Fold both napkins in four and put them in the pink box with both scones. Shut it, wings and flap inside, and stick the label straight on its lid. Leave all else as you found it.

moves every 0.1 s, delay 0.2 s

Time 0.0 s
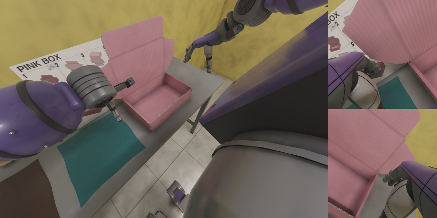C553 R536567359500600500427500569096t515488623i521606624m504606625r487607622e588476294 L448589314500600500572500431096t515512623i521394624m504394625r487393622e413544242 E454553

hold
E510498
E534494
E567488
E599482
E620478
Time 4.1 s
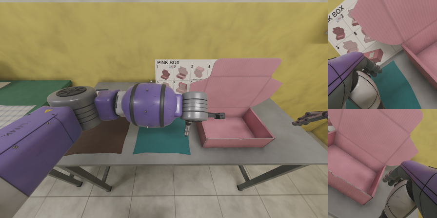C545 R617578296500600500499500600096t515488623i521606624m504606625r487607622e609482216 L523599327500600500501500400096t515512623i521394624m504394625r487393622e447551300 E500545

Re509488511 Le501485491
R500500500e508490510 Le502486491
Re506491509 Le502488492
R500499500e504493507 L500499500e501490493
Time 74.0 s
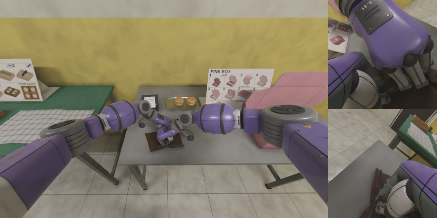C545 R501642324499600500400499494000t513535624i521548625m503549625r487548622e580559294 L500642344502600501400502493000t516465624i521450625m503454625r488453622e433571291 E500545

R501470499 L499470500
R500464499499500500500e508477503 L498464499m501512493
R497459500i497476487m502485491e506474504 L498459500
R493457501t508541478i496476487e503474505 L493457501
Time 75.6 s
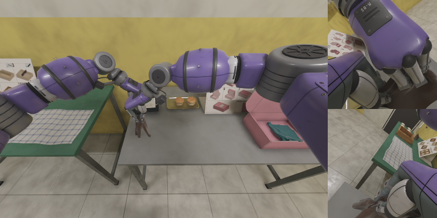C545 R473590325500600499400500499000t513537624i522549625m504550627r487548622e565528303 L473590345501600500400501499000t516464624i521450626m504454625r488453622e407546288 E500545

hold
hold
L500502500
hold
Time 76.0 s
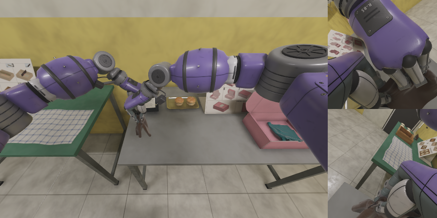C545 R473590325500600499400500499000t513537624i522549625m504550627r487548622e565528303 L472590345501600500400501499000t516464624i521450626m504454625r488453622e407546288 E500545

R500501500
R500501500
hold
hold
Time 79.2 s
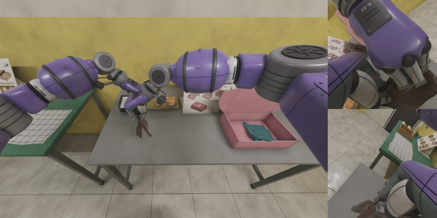C545 R473591325500600499400500499000t513537624i522549625m504550627r487548622e565528303 L472590345501600500400501499000t516464624i521450626m504454625r488453622e407546287 E500545

B500461500
B500460500
B500459500
B500459500
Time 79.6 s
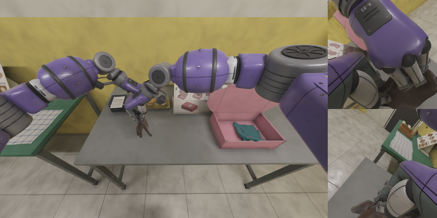C545 R473591325500600499400500499000t513537624i522549625m504550627r487548622e565528303 L472590345501600500400501499000t516464624i521450626m504454625r488453622e407546287 E500545

B500459500
B500459500
B500459500
B500459500
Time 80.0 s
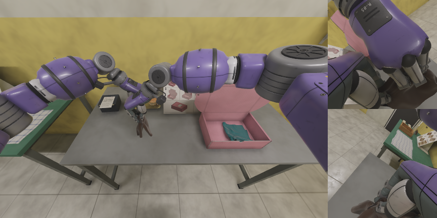C545 R473591325500600499400500499000t513537624i522549625m504550627r487548622e565528303 L472590345501600500400501499000t516464624i521450626m504454625r488453622e407546287 E500545

B500459500
B500460500
B499461500
B499462500
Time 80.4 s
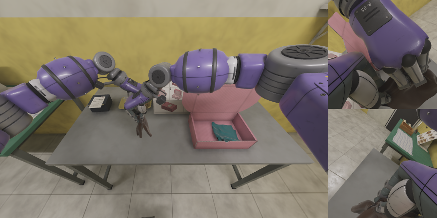C545 R473591325500600499400500499000t513537624i522549625m504550627r487548622e565528303 L472590345501600500400501499000t516464624i521450626m504454625r488453622e407546287 E500545

B500463500
B500463500
B500464500
B500465500
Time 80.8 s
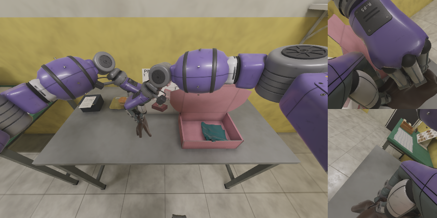C545 R473591325500600499400500499000t513537624i522549625m504550627r487548622e565528304 L472590345501600500400501499000t516464624i521450626m504454625r488453622e407546288 E500545

B500467500
B500468501
B500471500
B500472500
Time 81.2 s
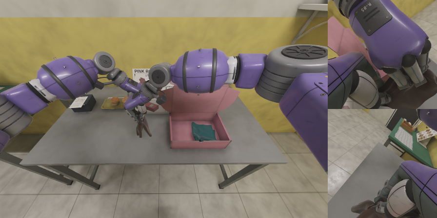C545 R473591325500600499400500499000t513537624i522549625m504550627r487548622e565528303 L472590345501600500400501499000t516464624i521450626m504454625r488453622e407546288 E500545

B500473500
B500475500
B500478500
B500480500
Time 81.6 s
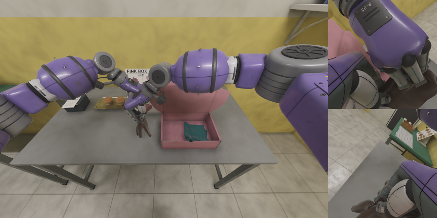C545 R473591325500600499400500499000t513537624i522549625m504550627r487548622e565528303 L472590345501600500400501499000t516464624i521450626m504454625r488453622e407546287 E500545

B500482500
B500484500
B500486500
B500488500
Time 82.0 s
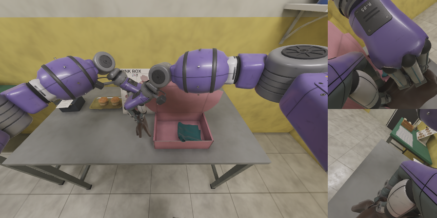C545 R473591325500600499400500499000t513537624i522549625m504550627r487548622e565528303 L472590345501600500400501499000t516464624i521450626m504454625r488453622e407546287 E500545

B500491500
B500493500
B500495500
hold
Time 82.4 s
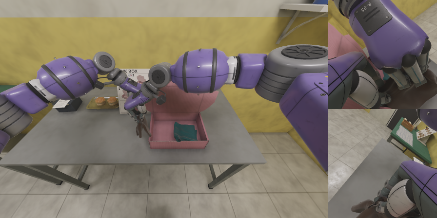C545 R473591325500600499400500499000t513537624i522549625m504550627r487548622e565528303 L472590345501600500400501499000t516464624i521450626m504454625r488453622e407546287 E500545

hold
hold
hold
hold
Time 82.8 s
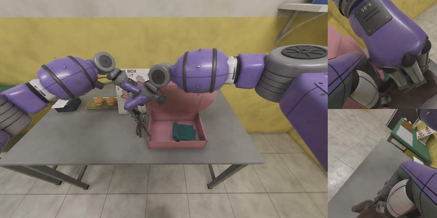C545 R473591325500600499400500499000t513537624i522549625m504550627r487548622e565528303 L472590345501600500400501499000t516464624i521450626m504454625r488453622e407546287 E500545

hold
hold
hold
hold
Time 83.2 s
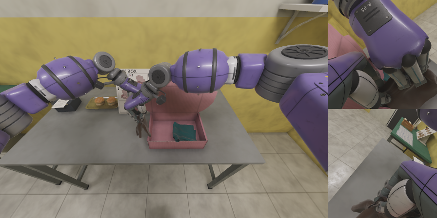C545 R473591325500600499400500499000t513537624i522549625m504550627r487548622e565528303 L472590345501600500400501499000t516464624i521450626m504454625r488453622e407546287 E500545

hold
R495513505500500502500 L495514506500493502500
R491527510501499505500 L491528511500487504500
R492536511501499507500 L492536512500487506500
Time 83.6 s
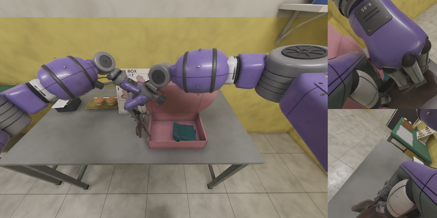C545 R473591325500600499400500499000t513537624i522549625m504550627r487548622e565528303 L472590345501600500400501499000t516464624i521450626m504454625r488453622e407546287 E500545

R497535510501500507500 L498535511500491507500
R507534507500500507500e508530495 L507533507500495507500
R516530504500500507500e516527492 L516530504499499507500
R525525502500500507500e524525488 L525525503499500506500
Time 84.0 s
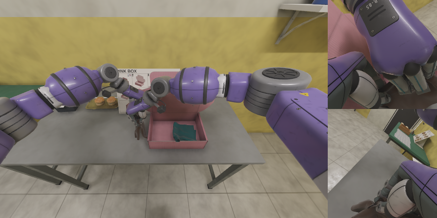C545 R470604329492600500400492498000t513537624i522549625m504550627r487548622e564541303 L469604349493600499402493482000t516464624i521450626m504454625r488453622e409550287 E500545

R531519501500500506500 L531519502500500505500
R535516501500500505500 L534515500500500505500
R535514500500500504500 L535514500499500504500e529502513
R531515500500500504500 L532515501499500504500
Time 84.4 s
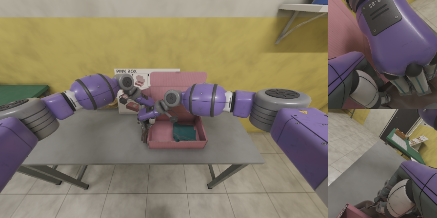C545 R479615331482598499402482498000t513537624i522549625m504550627r487548622e573552299 L478615351484599497403484481000t517463624i521450626m504454625r488453622e418554292 E500545

R529519500500500505500 L529518501500500505500
R526521500500500505500 L526521500500500505500
R526524500500500506500 L525523500499500506500
R525524500500500506500 L525523500499500506500
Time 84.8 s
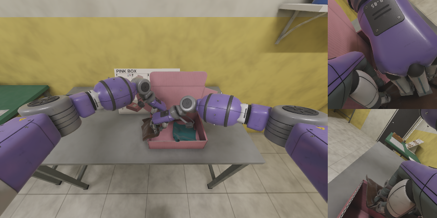C545 R492621331475597500403475498000t513537624i522549625m504550627r487548622e583559292 L492621351478597496404477482000t517463624i521450626m504454625r488453622e431555297 E500545

R525522500500500506500e508517484 L525522500499500507500
R525520500500500507500e506515485 L525520500499500507500
R525518501500500507500t507540479 L525518501499500506500t504461480
R521514500500500505500t505530486i498485492m501492494r500504500 L522514501500500505500t502471487i498517491m501503496r499495500
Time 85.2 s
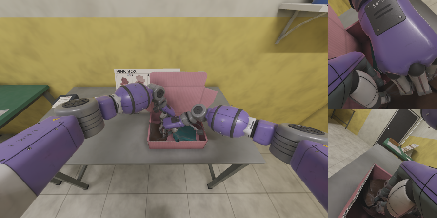C545 R502631331467594500406467498000t513537624i522549625m504550627r487548622e588568284 L502631351469595494407468482000t517463624i521450626m504454625r488453622e447559299 E500545

R517510500500500503500t503508497i499503499m500506498r500512501 L518510501500500504500t500493496i500497499m500489500r500489500
R511505500500500502500t502492500i500516500m500515499r500516501 L512505500t499509500i499492498m500484500r499478502
R507503500t502488501i501519501m499514499r501511499 L507502500t498513501i500484499m501486500r500484501
R504500501t502485502i501516500m500513500r500509499 L503500501t498516502i500484499m501486500r500491499
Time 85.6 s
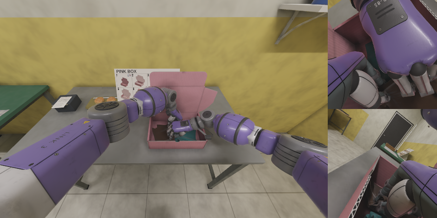C545 R511637331459591500409459498000t513538623i520551625m505552626r487552622e589574279 L511637351462592492410461482000t517461623i521447626m504450625r487449622e466560298 E500545

R503499500t500493501i500506500m500505500 L503499500t499507501i500491501m500493501
R503499500t500499500i500500499 L504499500t500501501i500499501
R503499500t500499500i499500500m500501500r500504500 L504499500t500501500i500500501m500498501r500497500
R504499500t500498500i500501500m500502500 L504498500i500499500m500498500
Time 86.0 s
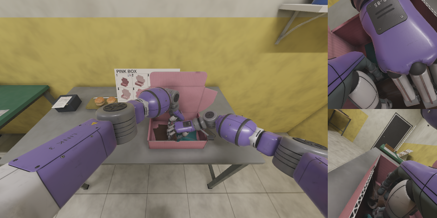C545 R514637331459591499409459498028t515526624i521569625m504568625r487566621e590574278 L513638351461592492410461482028t515475624i521431625m504433625r487433622e470560297 E500545

R507497500t500498500 L506497500t500501500
R511495500500500499500 L511495500
R515492500500500498500 L516492500501500498500
R515483500500500495500 L515483501501500495500
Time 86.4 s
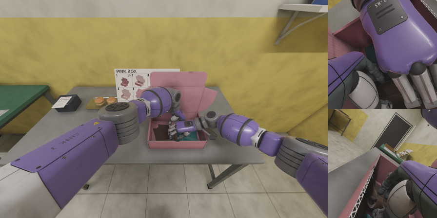C545 R516637331459591500409459498029t515525624i521569625m504569625r487569621e591573278 L515637351461592492410461482029t515476624i521431625m504431625r487431622e472560296 E500545

R511472500500500492500e518473503 L511473501501500492500
R506460500500500488500e519463508 L506460500502500488500e455488514
R504455501500500486500e515460510 L503455499503500486500e449487513
R502470500500500490500 L500469499502500490500
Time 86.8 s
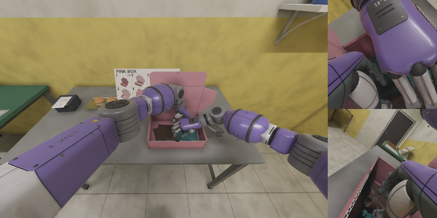C545 R522630331465594500406465498030t515524624i521569625m504569625r487570621e597567277 L521630352467594494408467482030t515475625i521431625m504430625r487430622e470557298 E500545

R501488500
L501500499
hold
R499500500
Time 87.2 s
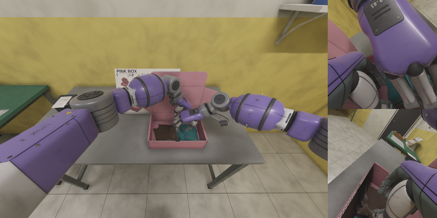C545 R524617331478598500402478498030t515524624i521569625m504569625r487570621e602556280 L523617351480598497404480481030t515475625i521431625m504430625r487430622e456554301 E500545

hold
hold
hold
hold
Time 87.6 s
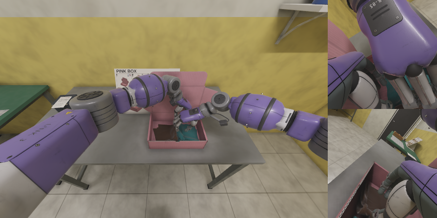C545 R523617331478598500402478498030t515524624i521569625m504569625r487570621e601556280 L523617351480598497404480481030t515475625i521431625m504430625r487430622e456554301 E500545

hold
R509491496499506495500t500494500i500505500m500506500r500506500 L484492496501498495500t500505500i500495500m500495500r500495500
R519483492498512490500t500489500i500511500m500511500r500511500 L468484492502496490500t500511500i500490500m500490500r500489500
R523479490499515488500t500484500i500516500m500516500r500514500 L459480489502495488500t500516500i500485500m500485500r500486500
R522482490499515489500t500482500i500517500m500517500r500516500 L462482487502494489500t500518500i500483500m500483500r500484500
